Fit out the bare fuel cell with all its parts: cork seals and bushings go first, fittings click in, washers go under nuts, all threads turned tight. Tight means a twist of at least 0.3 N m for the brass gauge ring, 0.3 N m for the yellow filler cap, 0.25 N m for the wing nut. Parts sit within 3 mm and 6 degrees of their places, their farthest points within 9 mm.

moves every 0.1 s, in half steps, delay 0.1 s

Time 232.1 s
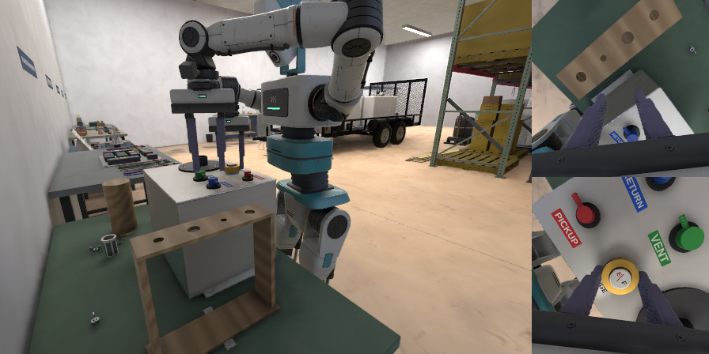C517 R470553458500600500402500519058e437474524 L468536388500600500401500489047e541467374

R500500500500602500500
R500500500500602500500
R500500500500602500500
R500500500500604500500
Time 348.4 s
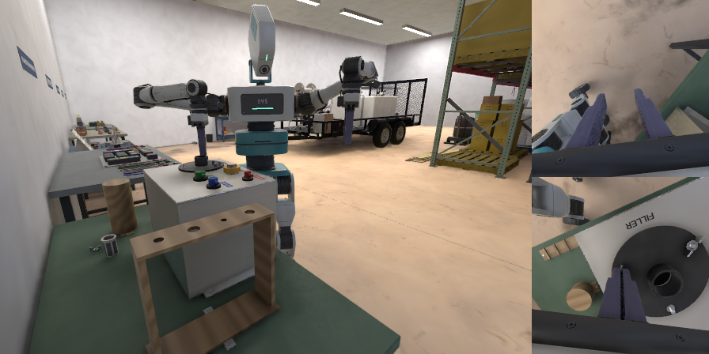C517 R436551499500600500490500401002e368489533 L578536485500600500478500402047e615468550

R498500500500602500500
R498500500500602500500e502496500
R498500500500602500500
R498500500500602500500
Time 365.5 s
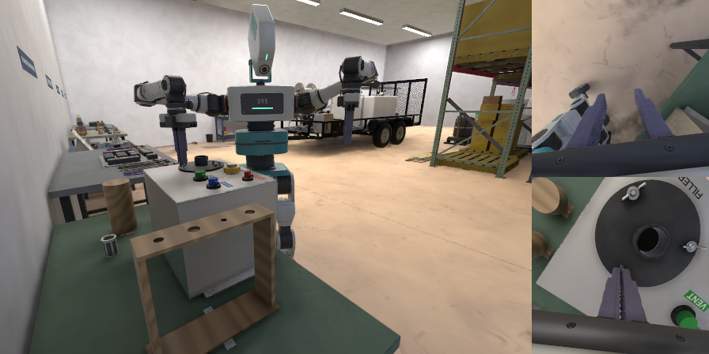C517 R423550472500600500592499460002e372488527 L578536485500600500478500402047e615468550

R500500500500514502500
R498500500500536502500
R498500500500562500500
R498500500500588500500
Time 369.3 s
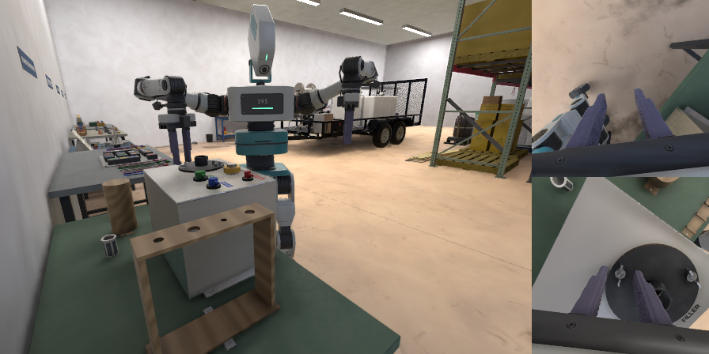C517 R423551472500600500548500588045e373482528 L578536485500600500478500402047e615468550

R500500500500452500500
R500500500500428500500
R500500500500408500500
R500500500500400500500
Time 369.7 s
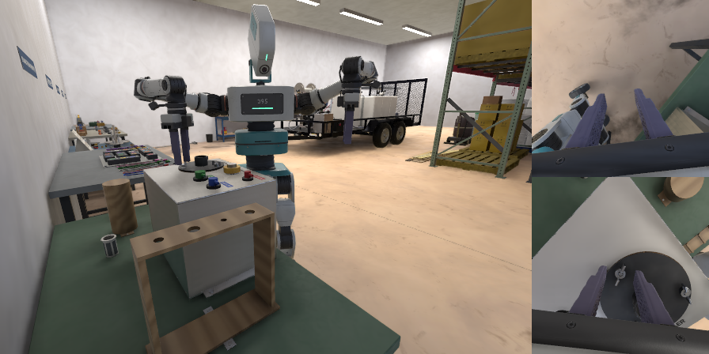C517 R423551472500600500508500600045e373484528 L578536485500600500478500402047e615468550

R500500500500398500500e500500500
R498500500500398500500
R500500500500398500500
R500500500500398500500
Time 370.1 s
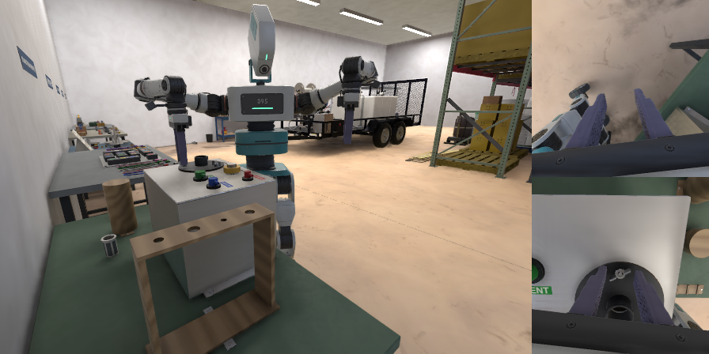C517 R423551472500600500437500578045e373485527 L578536485500600500478500402047e615468550

R500500500500398500500
R500500500500398500500e500500500
R500500500500398500500
R500500500500398500500
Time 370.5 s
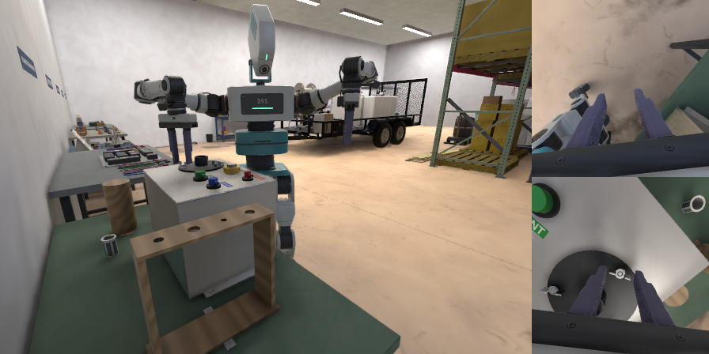C517 R423551472500600500401500512045e373485527 L578536485500600500478500402047e615468550

R500500500500398500500
R500500500500398500500e498500502
R500500500500398500500
R500500500500398500500
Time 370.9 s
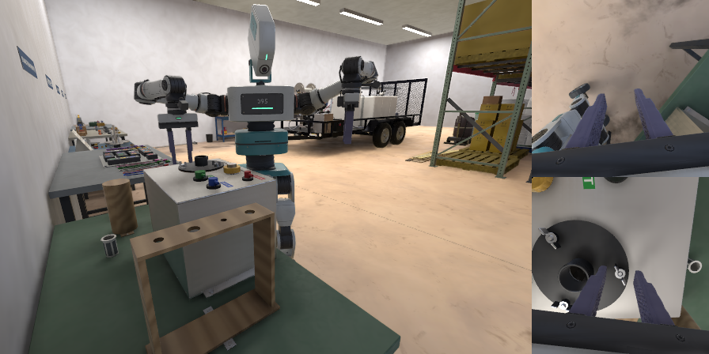C517 R423551472500600500420500440045e373486527 L578536485500600500478500402047e615468550

R500500500500398500500
R500500500500398500500
R500500500500398500500e500500500
R500500500500398500500
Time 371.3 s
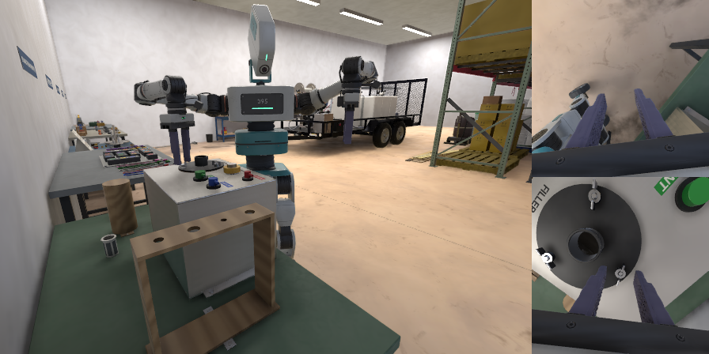C517 R423551472500600500485500401045e372487527 L578536485500600500478500402047e615468550

R500500500500398500500
R500500500500398500500
R500500500502398500500e502500498
R500500500500398500500
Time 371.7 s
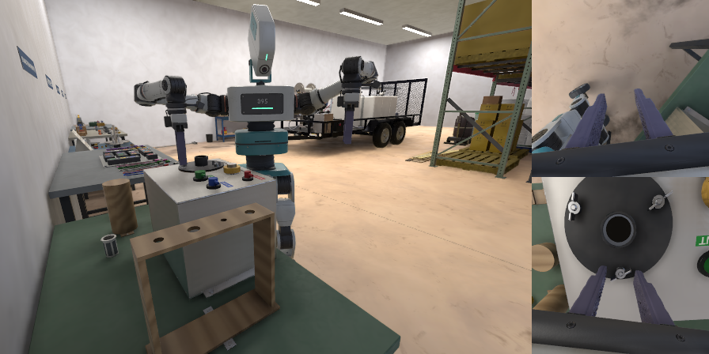C517 R423551472500600500558500418045e372488527 L578536485500600500478500402047e615468550

R500500500500398500500
R500500500500398500500
R500500500500398500500e500500500
R500500500500398500500
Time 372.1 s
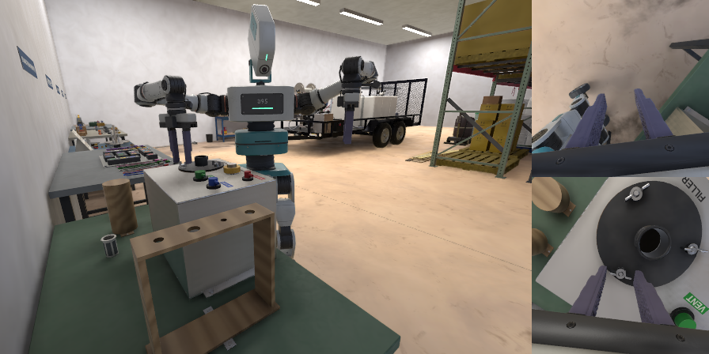C517 R423551472500600500598500481045e372489527 L578536485500600500478500402047e615468550

R500500500500400500500
R500500500500416502500
R500500500500438500500
R500500500500466500500
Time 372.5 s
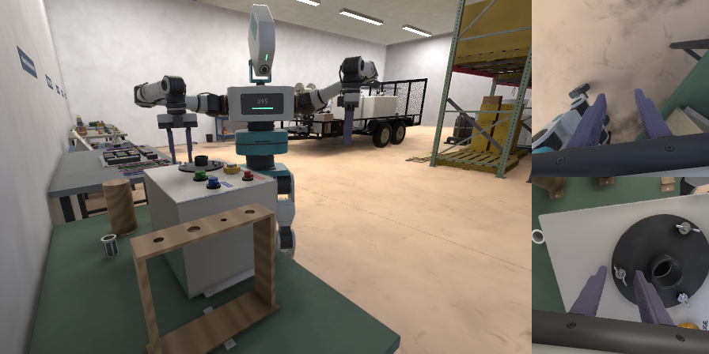C517 R423551472500600500589500546045e372490527 L578536485500600500478500402047e615468550

hold
hold
R502500500500500500460
R500500500500500500460
R500500500500500500460
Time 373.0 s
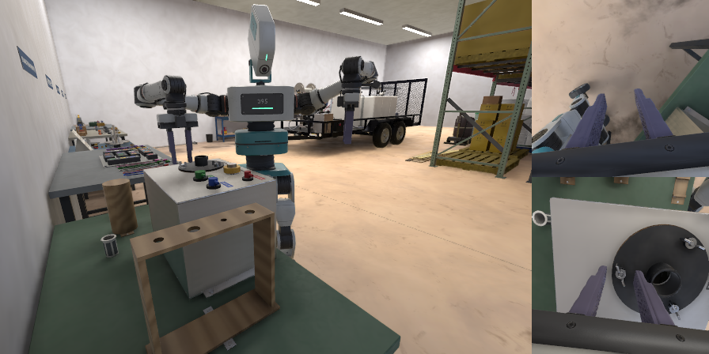C517 R423551472500600500584500555045e372490526 L578536485500600500478500402047e615468550

Re500492502
R500500500500500500464
R500500500
R500500500500504500500
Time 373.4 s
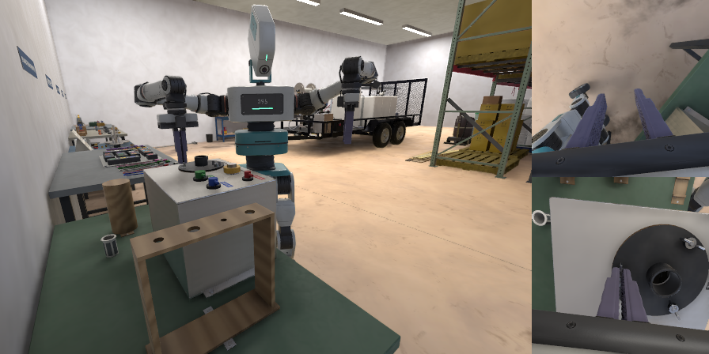C517 R423551472500600500584500555003e372489527 L578536485500600500478500402047e615468550

R500500500500524500500
R500500500500548500500
R500500500500574500500
R500500500500594500500
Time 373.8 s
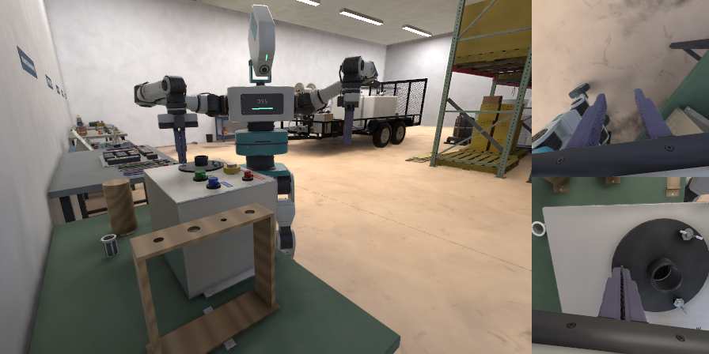C517 R423551472500600500595500532002e372489527 L578536485500600500478500402047e615468550

R500500500500602500500
R498500500500604500500e500492502
R498500500500604500500
R498500500500602500500
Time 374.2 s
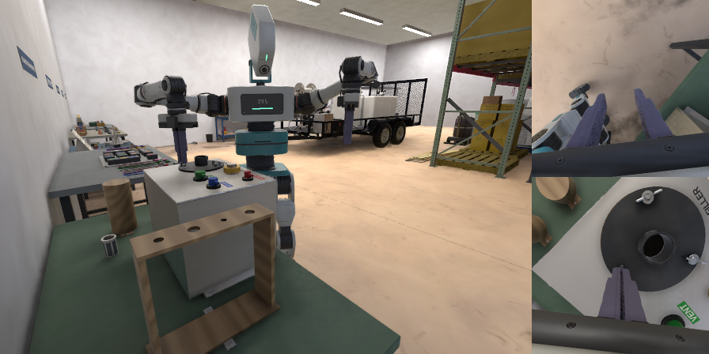C517 R423551472500600500591500458002e372488527 L578536485500600500478500402047e615468550

R498500500500602500500
R498500500500604500500e500490502
R498500500500604500500
R498500500500604500500
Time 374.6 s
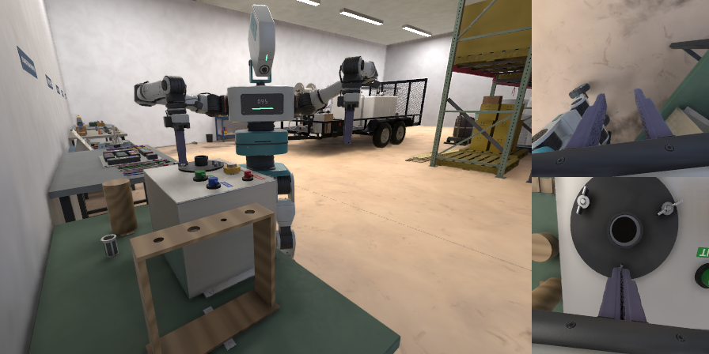C517 R423551472500600500535500406002e372487527 L578536485500600500478500402047e615468550

R498500500500604500500
R498500500500604500500
R498500500500602500500
R498500500500602500500e502492500
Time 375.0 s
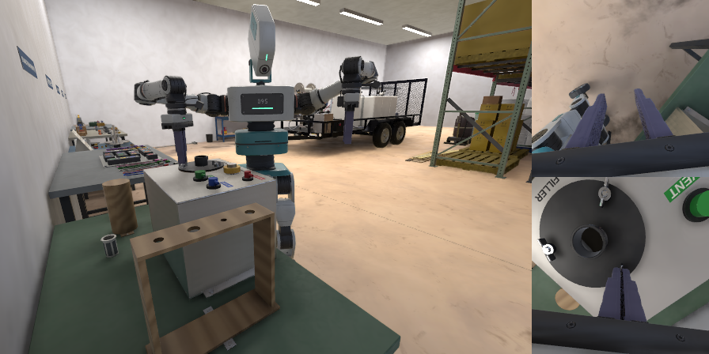C517 R423551472500600500460500408002e372487527 L578536485500600500478500402047e615468550

R498500500500604500500
R498500500500604500500
R498500500500604500500
R498500502500604500500e500494502
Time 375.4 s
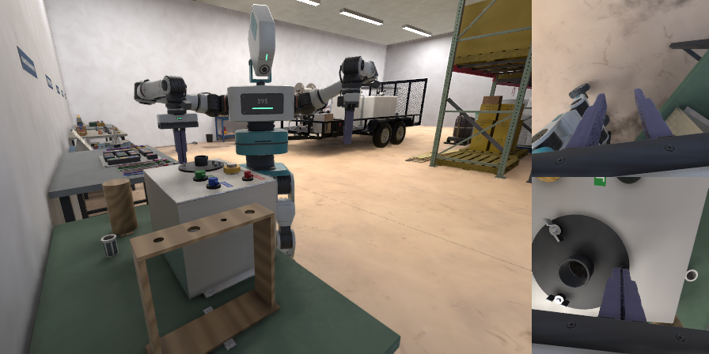C517 R423551472500600500407500463002e372486527 L578536485500600500478500402047e615468550

R498500502500604500500
R500500500500602500500
R500500500500602500500
R500500500500604500500e500492502
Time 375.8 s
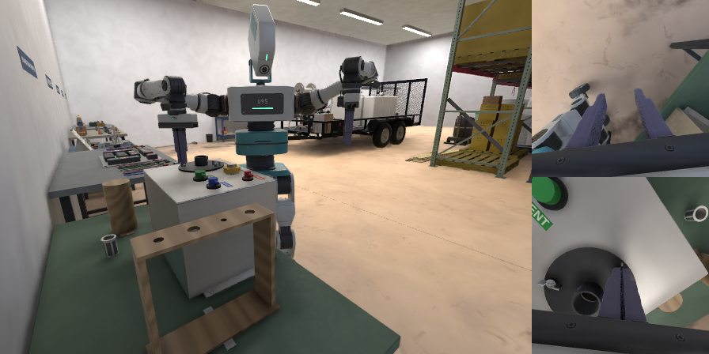C517 R423551472500600500408500538002e373486527 L578536485500600500478500402047e615468550

R500500500500604500500
R500500500500604500500
R500500500500602500500
R500500500500602500500e500492502
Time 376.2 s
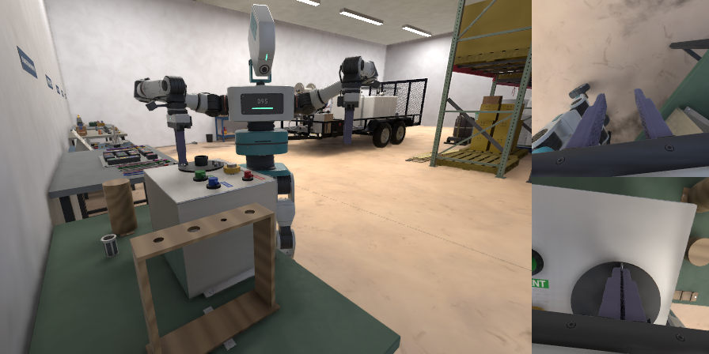C517 R423551472500600500461500592002e373484527 L578536485500600500478500402047e615468550

R500500500500604500500
R500500500500600500500
R500500500500584500500
R500500500500564500500
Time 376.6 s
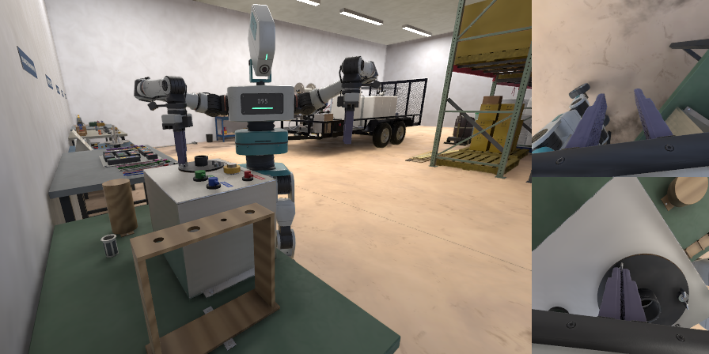C517 R423551472500600500534500594002e373483527 L578536485500600500478500402047e615468550

R500500500500534500500
R500500500500512500500
hold
hold
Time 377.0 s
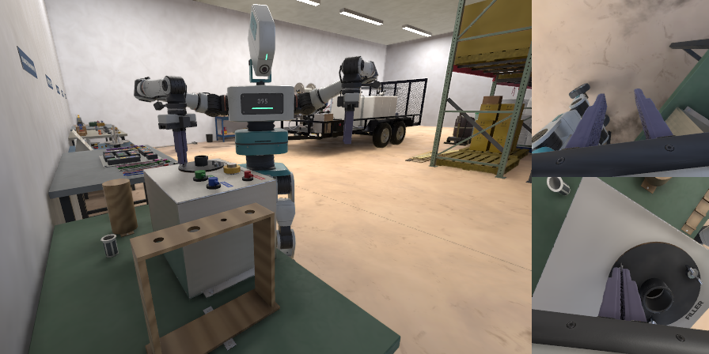C517 R423551472500600500554500584002e373483527 L578536485500600500478500402047e615468550

R500500500500498500540
R500500500500498500540
R500500500500500500540
R500500500500500500540
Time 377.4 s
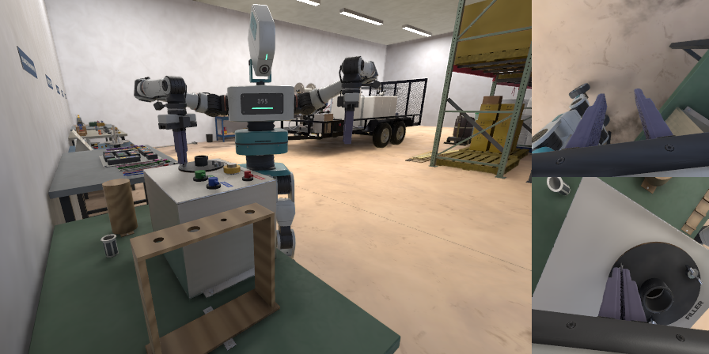C517 R423551472500600500554500584002e373483527 L578536485500600500478500402047e615468550

R500500500500500500540
R500500500500500500526
hold
hold
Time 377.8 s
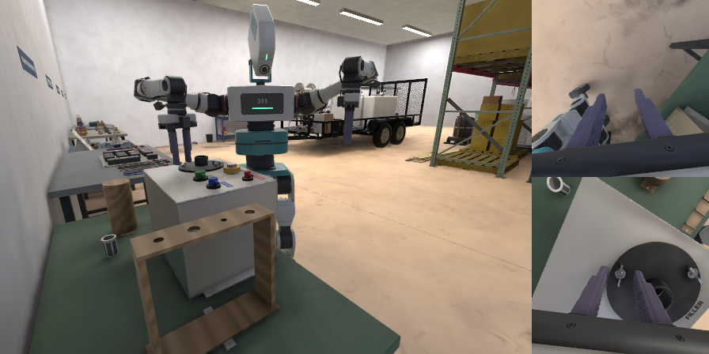C517 R423551472500600500554500584042e373483527 L578536485500600500478500402047e615468550

R500500500500496500500
R500500500500476500500e500494502
R500500500500452500500
R500500500500426500500
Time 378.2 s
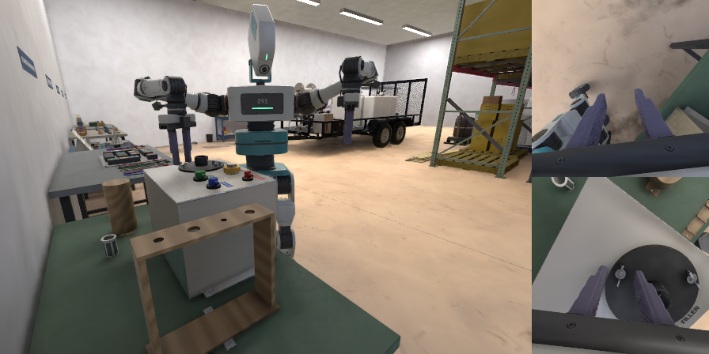C517 R423551472500600500537500593045e373483528 L578536485500600500478500402047e615468550

R500500500500406500500
R500500500500398500500
R500500500500398500500e500502500
R498500500500398500500
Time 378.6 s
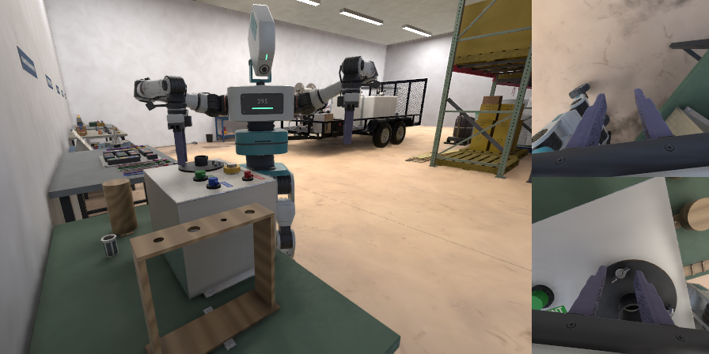C517 R423551472500600500466500594045e373484527 L578536485500600500478500402047e615468550

R500500500500396500500
R500502500500396500500
R500500500500396500500e500500500
R500500500500398500500
